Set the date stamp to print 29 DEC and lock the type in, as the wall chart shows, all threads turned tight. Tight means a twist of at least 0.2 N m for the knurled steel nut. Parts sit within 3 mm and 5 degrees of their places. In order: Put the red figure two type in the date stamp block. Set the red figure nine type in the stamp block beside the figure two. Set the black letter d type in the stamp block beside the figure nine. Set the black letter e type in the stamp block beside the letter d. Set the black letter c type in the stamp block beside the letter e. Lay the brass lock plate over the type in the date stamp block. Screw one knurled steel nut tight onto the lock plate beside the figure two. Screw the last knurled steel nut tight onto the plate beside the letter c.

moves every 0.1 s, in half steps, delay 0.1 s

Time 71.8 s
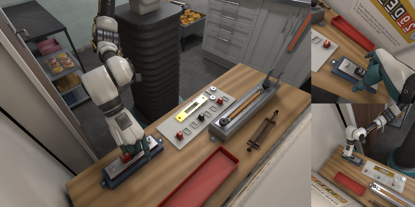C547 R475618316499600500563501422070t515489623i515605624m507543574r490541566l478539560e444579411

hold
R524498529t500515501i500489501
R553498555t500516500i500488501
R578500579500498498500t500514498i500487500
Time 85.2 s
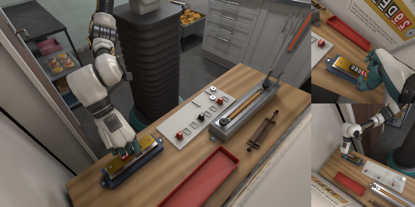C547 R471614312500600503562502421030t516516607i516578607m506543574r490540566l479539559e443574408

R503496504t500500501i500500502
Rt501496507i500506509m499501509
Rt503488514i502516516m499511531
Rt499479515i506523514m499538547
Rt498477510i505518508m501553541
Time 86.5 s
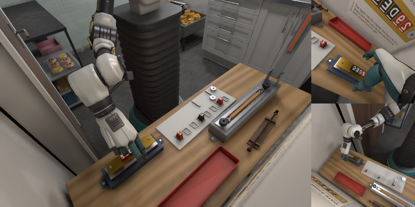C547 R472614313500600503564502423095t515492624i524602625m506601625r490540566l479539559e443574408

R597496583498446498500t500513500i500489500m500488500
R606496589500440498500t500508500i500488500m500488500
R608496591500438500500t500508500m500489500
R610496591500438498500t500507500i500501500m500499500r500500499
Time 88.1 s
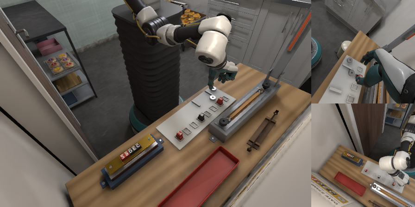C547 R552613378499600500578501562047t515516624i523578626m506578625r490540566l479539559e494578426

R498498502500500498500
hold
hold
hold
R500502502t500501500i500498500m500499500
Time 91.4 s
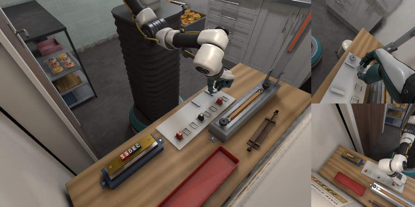C547 R551620378500600500578500562020t517531624i523567625m507564626r490540560l479540555e493580427

R451428469500524500500r500501497l500500498
R422458451500538500500
R402484438500548500500
R393496431500552500500r499501499l500501499
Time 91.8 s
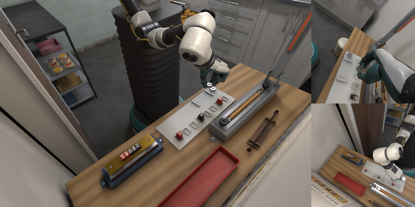C547 R539609370500600500589500545019t516531624i524567625m507564626r491541557l479540552e486581423

R393498433500552500500
R395496435500552500500
R398496436500552500500r500502499l500501499
R413496446500544500500
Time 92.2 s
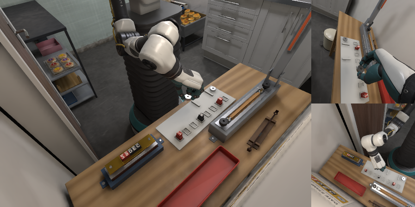C547 R517609356500600500600500510019t516531624i524567625m507564626r490541557l479541552e465586418

R431498458500534502500
R462496477500520502500
R487496494
R500496502
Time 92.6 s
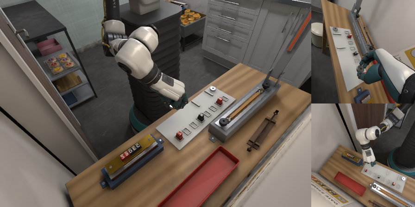C547 R505609348499600501599501489019t516531624i524567625m507564626r490543556l478542551e452585416

R503496504498500500500
hold
hold
R498498502 B502497498
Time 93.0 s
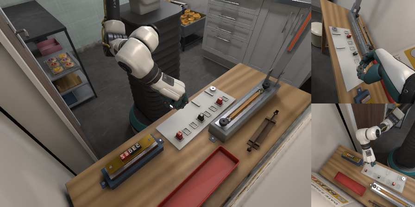C547 R505609348499600500599501488019t516531624i524567625m507564626r490543556l478542551e451585416

B507488493
B514476487
R497500494 B521465480
B526455475
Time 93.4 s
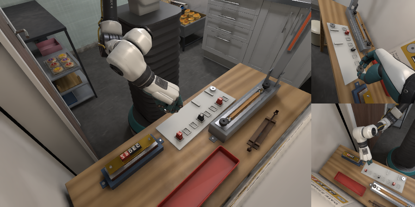C547 R499608341499600500599501486019t516531624i524567625m507564626r490543556l478542551e447585412

Rt498511497i500498500m499490496 B529449471
B530447470
B529448470
B526455474
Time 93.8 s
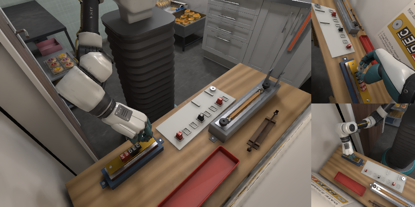C547 R474609315499600501597501477020t516531624i524567625m506564626r490543556l478542551e430585393

B522462478
B516473484
B509485491
hold
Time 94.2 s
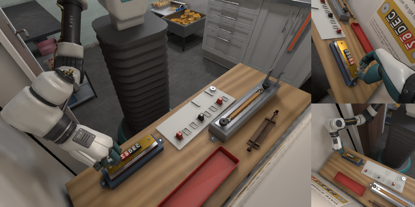C547 R456609301500600501596501472020t515531624i524567625m506564626r490543556l478542551e416586379

hold
hold
hold
hold
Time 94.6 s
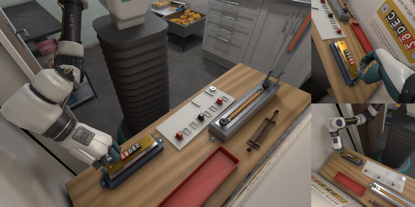C547 R457608302499600500596501472020t515531624i524567625m506564626r490543556l478542551e415586379

hold
hold
hold
hold
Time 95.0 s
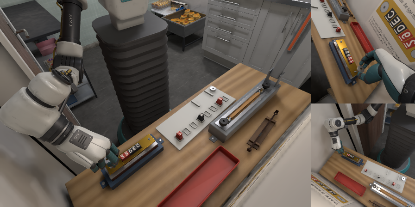C547 R456609301499600500596501472020t515531624i524567625m506564626r490543556l478542551e415585378

hold
R498516500
R497534496
R498540498500500498500
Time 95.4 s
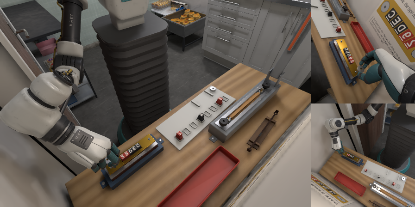C547 R456611301499600500596501472020t515531624i524567625m506564626r490543556l478542551e415586378

R500530500
R500520502
R501512504
R501504504
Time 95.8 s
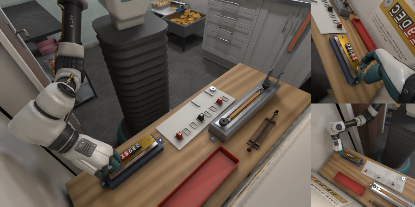C547 R455618300500600500596500472020t515531624i524567625m506564626r490543556l478542551e415587380

hold
hold
R501498504500542502500
R501498504500582502500
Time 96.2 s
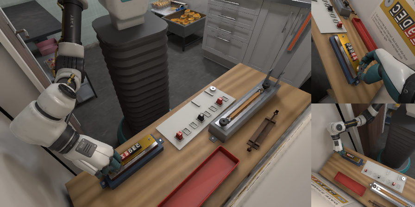C547 R455618300500600500595500470019t515530624i524566625m506563626r490543556l478542551e415587380

R501496506498604500500
R501496506498606500500
R501498506500608500500
R501498506500606500500t501511497i499498499m500490495
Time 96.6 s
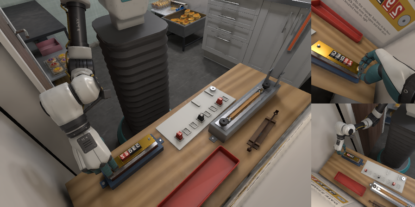C547 R455618301500600500552500415020t515530624i524566625m506564626r490543556l478542551e418596391

R503498506500606502500
R503498506500608502500
R503496504500608502500
R503496504500606502500
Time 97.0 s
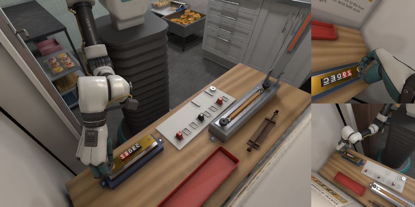C547 R456618301501600500481500402020t515530624i524567625m507564625r490543556l478542551e435600396

R503496504500606502500
R503496504500606502500
R503496504500606502500
R505496503500604500500
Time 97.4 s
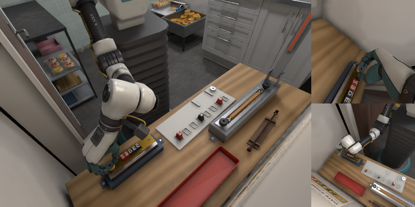C547 R456618301500600500420500440020t516530624i524567624m507563625r490543556l478542551e450592391

R503496504500598500500
R502496502500592500500
R501496504500570500500
R501496504500534500500
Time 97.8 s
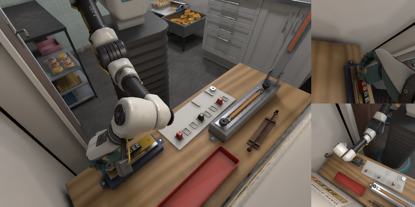C547 R456618301500600500400500503020t516530624i523567624m507563625r490543556l478542551e457577379

hold
hold
Rm499491497
R501494504t500505499i500499500m500496499
R500494502500492500500t500499500i500501500m500501500
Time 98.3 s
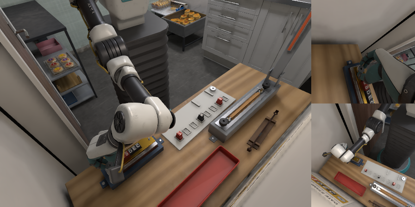C547 R456618301500600500401500511020t516530624i523567624m506563625r490543556l478542551e458572376

R498494502500464500500t500498500i500502500m500502500
R499494504500434500500t500497500i500504500m500504500
R499494504500410500500i500503500
R499496504500396500500t500498500i500498500
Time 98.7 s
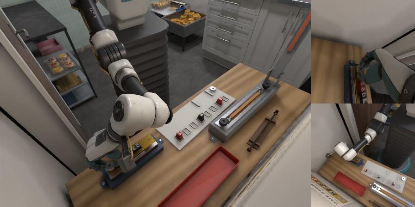C547 R456618301501600500402501480026t516527624i524569625m506566625r490543556l478542551e456579380

R498496502498388500500t499497500i500498500m500502500r500499504l500499503
R498496502498384500500i500499501m500502500
R500496502498382500500r500498507l501498506
R500496502500382500500i500501501r500500504l500499504
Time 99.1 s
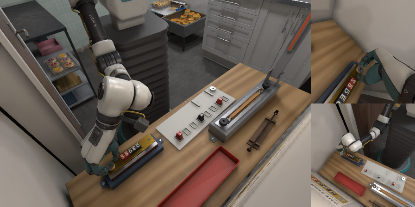C547 R456618301500600501445501417029t515524624i524569625m506569625r490542559l478541553e447594393

R500496500500382500500i500501500r500501503l500500503
R500496500498384500500r500500502l500500502
R502496500500384498500
R502498502500382498500
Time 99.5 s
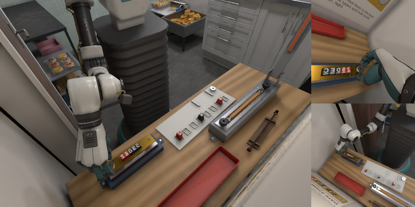C547 R455618301499600500523500403030t515524624i524570625m506570625r490542564l478540558e430599395

R502496502500382498500r500499501l501500501
R500498502502386498500r500499501
R500496500502404498500r500499501
R500496500502444498500r500500501l500499501
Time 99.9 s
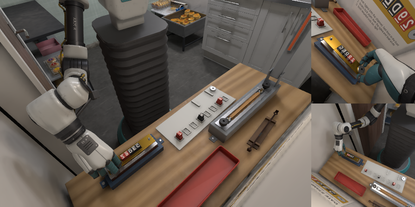C547 R456618301499600500586501449031t515524624i524570625m506570625r490540565l479540559e415593386

R502496502500480498500
hold
hold
R499496504t500504500i500496500m500496500
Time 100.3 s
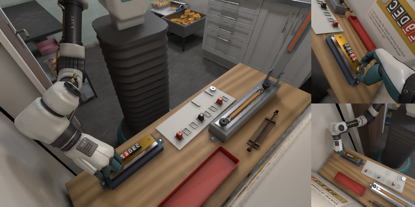C547 R456618300500600499593500464031t515524624i524570625m506570625r490541566l479539560e414589382

Rt500505500i500495500m500495500
Rt500505500i500495500m500495500
Rt500505500i500495500m500495500
Rt500501500i500499500m500499500
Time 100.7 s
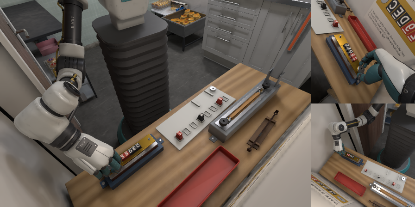C547 R456618301500600500593499464022t515528625i524565626m507565626r490541566l479539560e414589382

Rt500507498i499497499m500497498r500500499l500501499
Rt501512496i499495498m499494497r500500497l501500497
Rt501515496i499493498m499493497
R500496502500504500500t501513496r500500497l501501497
R500496502500536502500t501513496i499492498m500493497r500500497l501500497
R501496504500578502500
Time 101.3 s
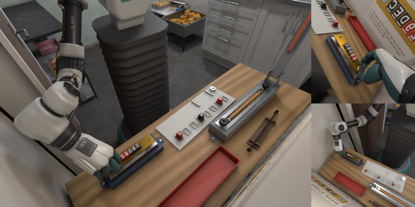C547 R456618301500600500593500463020t515530624i524565625m506565625r490540563l479539557e414589382

R501496506500606500500m500493498r500500497l500500498
R501496504500612500500
R501496504500614500500r500501497l500500498
R501496504500618502500
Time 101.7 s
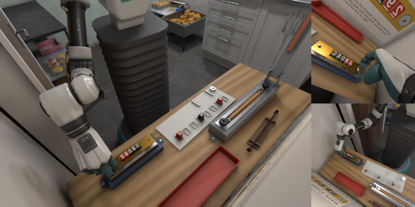C547 R456618301500600501553500415019t514530624i524564625m506565625r491540559l479540554e420597392

R501498504500620502500l500501498
R501498504500618502500r499501498
R501496504501620504500
R501496504501620504500
